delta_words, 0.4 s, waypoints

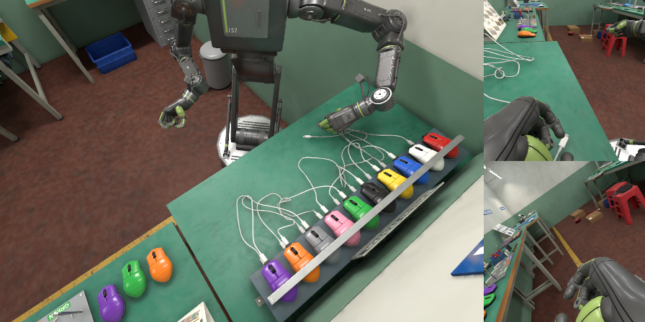R -320 753 565, 1 35 -94, -100 1 -1, 10, tips 18 29 106, 18 64 107, 6 43 74, -10 40 66, -22 39 60. L 283 772 602, -40 79 46, 76 1 65, 9, tips 18 -29 106, 17 -64 108, 6 -43 74, -10 -41 66, -22 -39 59. Base. Camera 855, -5 87 48, 100 5 0

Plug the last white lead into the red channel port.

R right 0 tipaway 0 open 1t500500500i500500500m500500500r500500500l500500500 L right 79 down 34 away 24 tipnear 5 cw 22 tipright 4 close 1t499500500i500500500m500500500r500500500l500500500
